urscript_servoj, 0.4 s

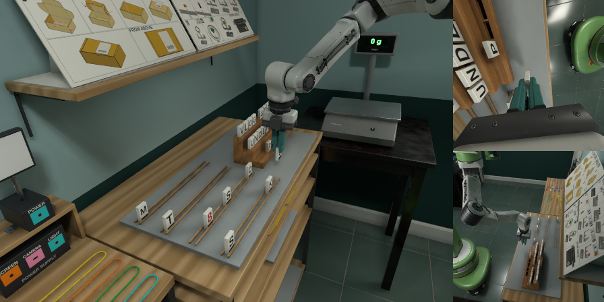R joints 78 89 -130 127 63 -60 -27, 668 -181 94, 0 0 -100, -99 12 0, 9. Torso joints 550. Base. Camera 511 656 520, 33 -83 -46, -94 -35 -4
servoj([1.3632, 1.5526, -2.2696, 2.2098, 1.0949, -1.0387, -0.4661])
rq_move(231)
set_torso([0.550])
set_base([0.000, 0.000, 0.0000])

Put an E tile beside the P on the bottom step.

servoj([1.4022, 1.6031, -2.2540, 2.0021, 1.2797, -0.9430, -0.7670])
rq_move(255)
